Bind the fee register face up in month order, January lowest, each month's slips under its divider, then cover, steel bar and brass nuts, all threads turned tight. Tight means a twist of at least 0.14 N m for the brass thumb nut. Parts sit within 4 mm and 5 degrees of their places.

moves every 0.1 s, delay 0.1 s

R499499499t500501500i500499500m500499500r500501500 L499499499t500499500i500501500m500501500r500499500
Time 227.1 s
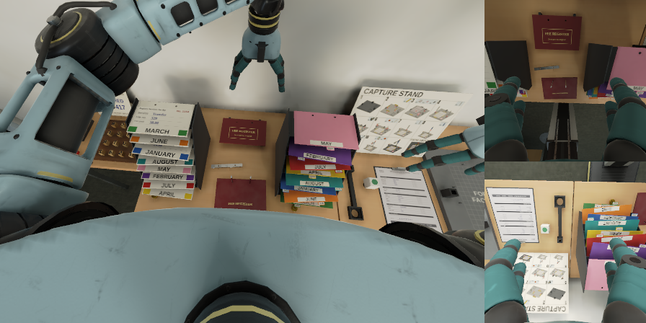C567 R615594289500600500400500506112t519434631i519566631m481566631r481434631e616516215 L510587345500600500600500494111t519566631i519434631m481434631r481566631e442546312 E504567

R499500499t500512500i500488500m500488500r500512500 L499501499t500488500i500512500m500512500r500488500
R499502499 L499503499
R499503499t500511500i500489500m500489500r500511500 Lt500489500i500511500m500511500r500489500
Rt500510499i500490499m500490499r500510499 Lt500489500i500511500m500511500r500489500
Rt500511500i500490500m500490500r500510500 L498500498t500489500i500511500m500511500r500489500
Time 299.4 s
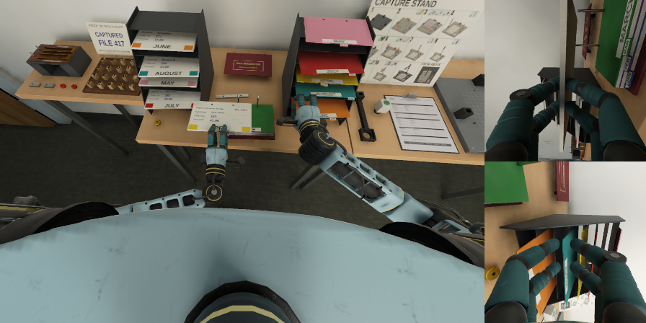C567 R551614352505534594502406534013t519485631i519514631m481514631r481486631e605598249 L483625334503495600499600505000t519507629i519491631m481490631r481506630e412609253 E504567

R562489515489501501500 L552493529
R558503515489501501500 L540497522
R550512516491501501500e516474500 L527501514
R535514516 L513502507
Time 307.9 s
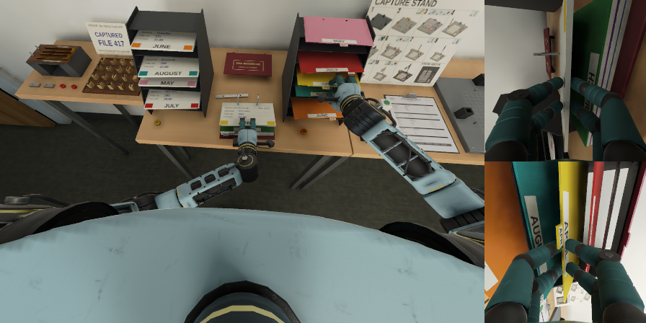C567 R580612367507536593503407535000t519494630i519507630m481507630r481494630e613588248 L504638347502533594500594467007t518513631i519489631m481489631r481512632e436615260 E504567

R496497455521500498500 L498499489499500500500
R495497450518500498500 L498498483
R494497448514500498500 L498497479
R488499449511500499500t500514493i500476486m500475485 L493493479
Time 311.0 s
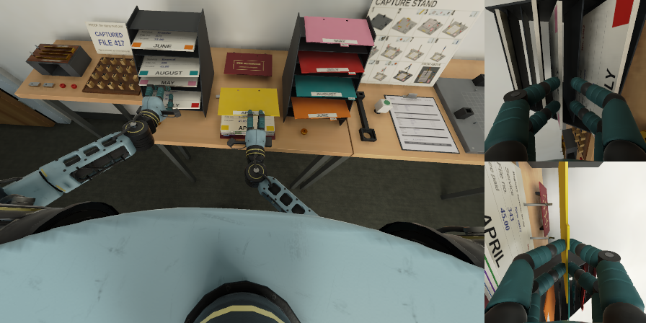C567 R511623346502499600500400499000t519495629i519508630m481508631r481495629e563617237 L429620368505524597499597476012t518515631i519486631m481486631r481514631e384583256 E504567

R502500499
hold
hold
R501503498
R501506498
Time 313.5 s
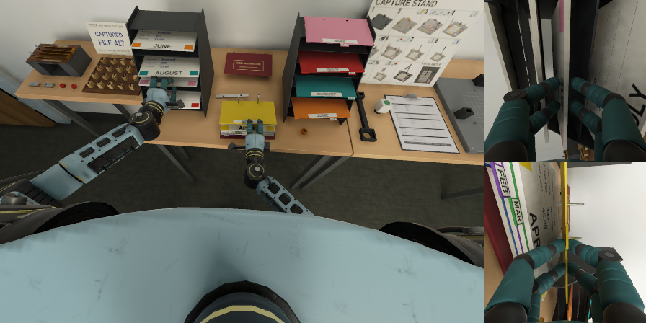C567 R510636346502516599501401516000t519495630i519507630m481507630r481495630e561617236 L430620378504522598499598478012t518515631i519486631m481486631r481514631e389589261 E504567

L501499500
Lt500496500i500505500m500504500r500495500
hold
Lt500496500i500505500r500495500
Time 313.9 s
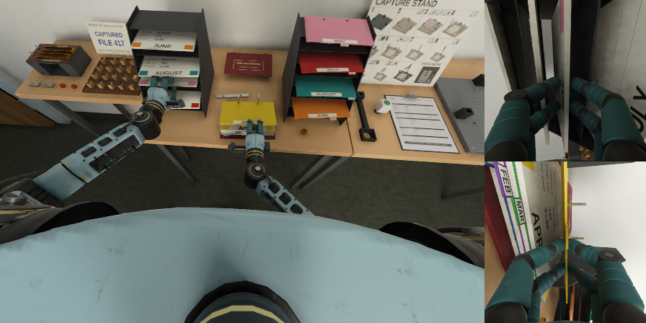C567 R511637346502517599501401517000t519495630i519507630m481507630r481495630e561617236 L430620379504521598499598479009t518513631i519487631m481487631r481513631e390589261 E504567

Lt500496500m500504500r500495500
Lt500496500i500499500m500504500r500495500
Lt500496500m500502500r500500499
Rt500511495i500473481m500472481r500519489 Lt500497499i500508497m500506498r500493497
Lt500491495i500520491m500516492r500483491
Lt500485491i500528484m500525485r500474485
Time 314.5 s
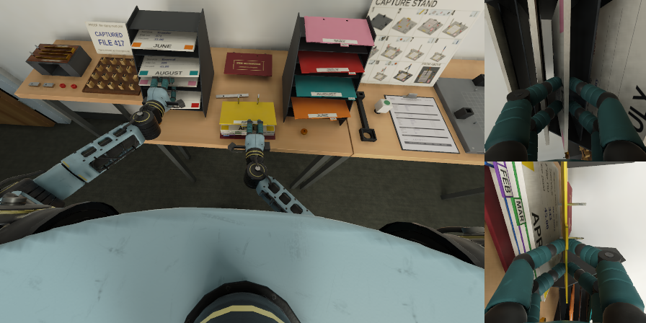C567 R511637346502517599501401517000t519495630i519507630m481507630r481495630e561617236 L430620379504521598499598479004t518509631i519489631m481489631r481509631e390589261 E504567

Lt500484491i500527484m500525485r500474484
Li500526485
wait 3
R501499499498500500500t500506498i500485492m500485492r500510496
R501500499496500500500t500499500i500500501m500501500r500500501
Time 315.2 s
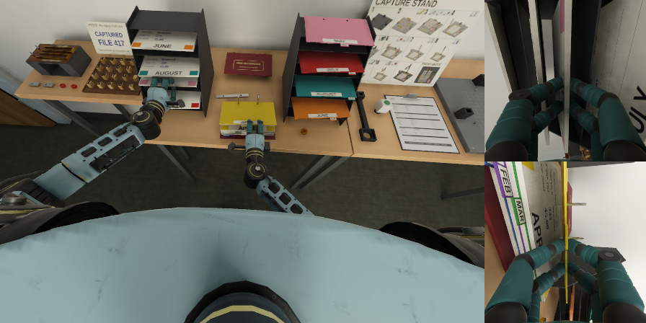C567 R511637346502517598501401517000t519495630i519507630m481507630r481495630e561617236 L430620379504521598499598479000t518508630i519491631m481492630r481508631e390589261 E504567

R501500499494500500500t500498500i500502500m500502500r500498500
R501501499492500500500t500496500i500504500m500504500r500496500 L501499498
R501501500491500499500t500496500i500504499m500504499r500496499 L500498493501500500500
R501501500490500499500 L499497484502500500500
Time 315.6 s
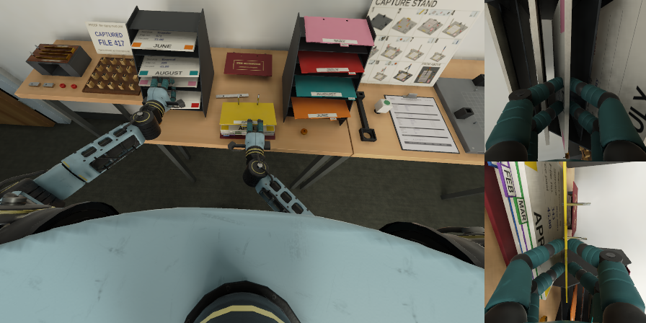C567 R511637346502525597501403525003t519491630i519510631m481511631r481492630e560617235 L430620379504521598499598479000t518508630i519491631m481492630r481508631e390590262 E504567

R501501499492500500500i500501500m500501500 L497496470504500500500e488491480
R500500498494500500500r500499500 L495494458506501500500
R500499494 L495494449508501499500
R501498489498500500500 L494493446509501499500
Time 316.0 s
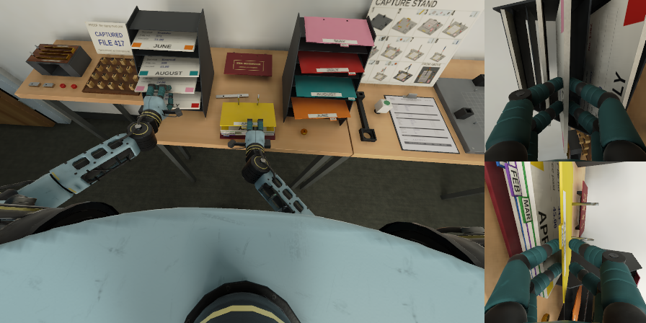C567 R511638346502533594500406533007t519489630i519512631m481513630r481489630e559617235 L429619368505516599499599484000t518508630i519491631m481491630r481508630e386587255 E504567

R501498482 L495494444510502499500e483476471
R501497479500500500500 L498495444510502500500e485474477
R505492481503500500500 L512498447509502500500e492485482
R512486488507501500500t500499500 L527500453507501500500
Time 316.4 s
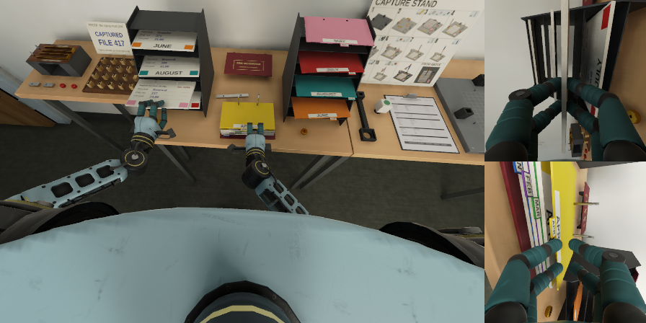C567 R511637340502534594500406534007t519489630i519512631m481512631r481489630e560617232 L427617349507506600500600494000t518507629i519491631m481491631r481507630e380578245 E504567

R525478500512501500500t500498500i500501500m500501500r500498500 L545503463505499500500t500487493i500527484m500526484r500477487
R536471512516501500500i500502500m500502500r500498500 L558504472504499500500
R543466521518501499500t500498501r500497501 L567504480503499500500
R547464526518501499500 L571502486503499500500
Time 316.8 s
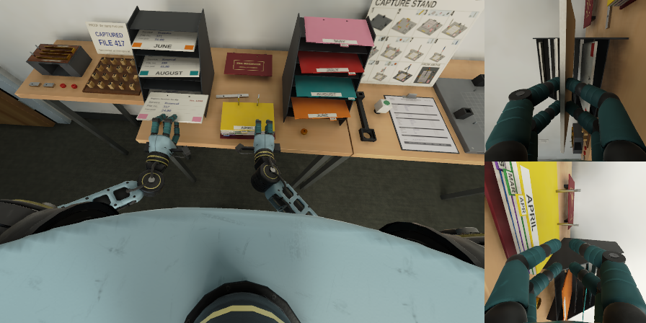C567 R519629341503521598501402521010t519487630i519513631m481513631r481488630e566616229 L442619337506501600500600499000t518507629i519491631m481490631r481506630e384585239 E504567

R547464527517502499500 L572501493504499500500
R547462527516502499500 L572499500504499500500
R546461526513502500500 L571497509504499499500e559542514
R546459525509502500500 L570496517504499499500
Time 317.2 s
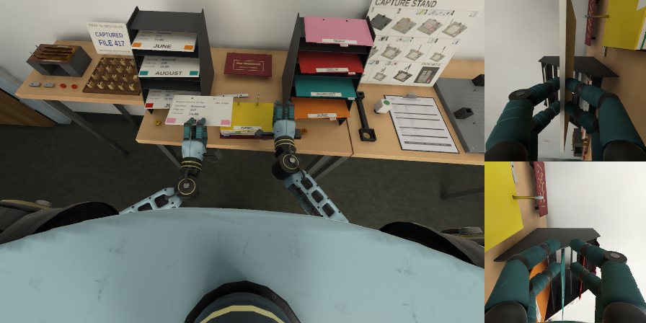C567 R535616351505502600500400502012t519486631i519514631m481514631r481486631e574615232 L466620335504497600500600503000t518507629i519491631m481490631r481506630e401603236 E504567

R546459525503502500500e528491519 L569497521504500500500
R546458525498502500500e534487524 L568500522503500500500
R547460526492502500500e541480532 L564503519
R547463527487502501500e545473537 L558507516501500500500
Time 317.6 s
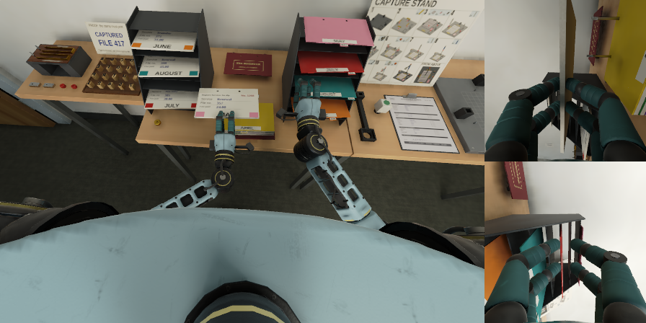C567 R551602360507499600500400499012t519486631i519514631m481514631r481486631e584612238 L489619342502492600500600508000t518507629i519491631m481490631r481506630e423614244 E504567

R548469531483502501500 L544509511t500488494r500478488
R547475534481501502500 L529508507
R543482536483501502500 L514506503500501500500
R536486535486501502500 L505503501i500527483m500527483
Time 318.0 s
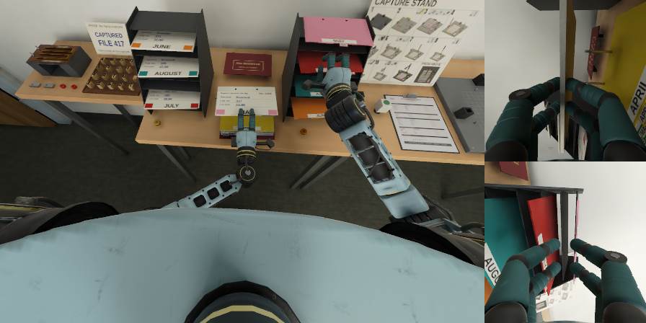C567 R568593372509518598501402518012t519486631i519514631m481514631r481486631e598602251 L504622346501492600500600508000t518507629i519491631m481490631r481506630e438616250 E504567

R525491528
R514495520
R506498510
hold
